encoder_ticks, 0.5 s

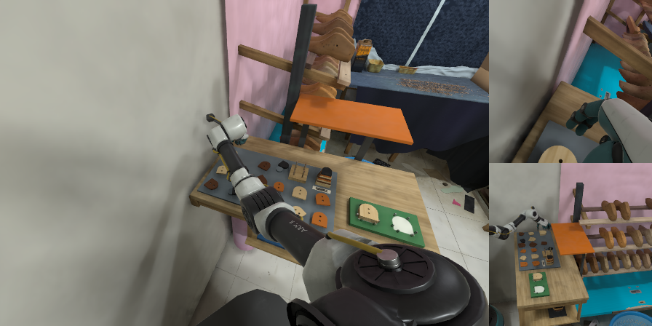R joints 46 8 55 -13 -66 56, 683 -353 72, 23 18 -96, 60 -80 0, 74, tips 15 2 125, 24 91 125, 6 92 125, -10 40 66, -21 39 60. Torso joints 457. Base. Head -31 44. Camera 63 -47 624, 62 -38 -69, -52 -85 0
2575,2136,2676,1894,1299,2689,74,15,2,125,24,91,125,6,92,125,-10,40,66,-21,39,60,457,0,0,2048,1690,2543

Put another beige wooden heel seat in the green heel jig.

2564,2133,2617,1880,1364,2717,74,15,2,125,24,91,125,6,91,125,-10,40,66,-21,39,60,457,0,0,2048,1690,2543
